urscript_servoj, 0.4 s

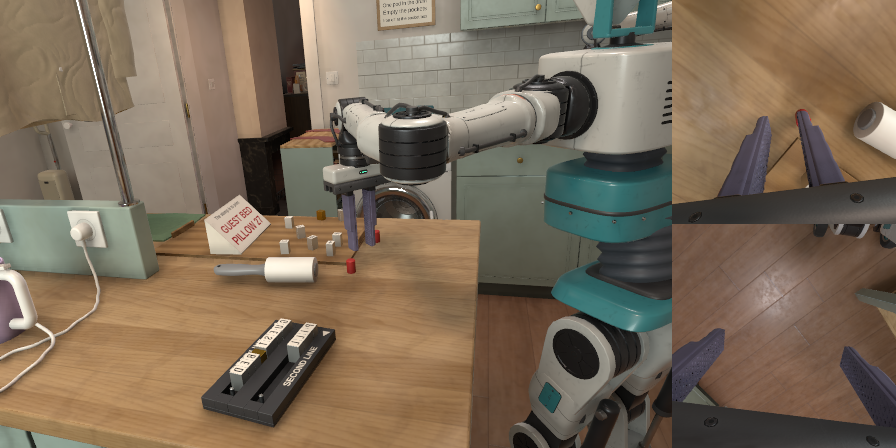R joints -18 122 24 116 -61 80 -145, 374 -343 174, 0 0 -100, 0 100 0, 128. L joints 94 106 -92 124 90 -93 20, 271 470 67, -1 0 -100, -2 100 0, 30. Torso joints 393. Base. Camera -518 904 433, 85 -41 -34, -46 -89 -8
servoj([-0.3124, 2.1339, 0.4228, 2.0203, -1.0632, 1.3943, -2.5303]) # right
rq_move(0) # right
servoj([1.6405, 1.8548, -1.5971, 2.1728, 1.5778, -1.6239, 0.3416]) # left
rq_move(196) # left
set_torso([0.393])
set_base([0.000, 0.000, 0.0000])

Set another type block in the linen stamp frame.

servoj([-0.3116, 2.1326, 0.4222, 2.0208, -1.0632, 1.3945, -2.5303]) # right
servoj([1.6045, 1.4829, -1.5758, 1.7138, 1.5752, -1.6016, 0.5144]) # left
set_base([0.000, 0.000, 0.0001])
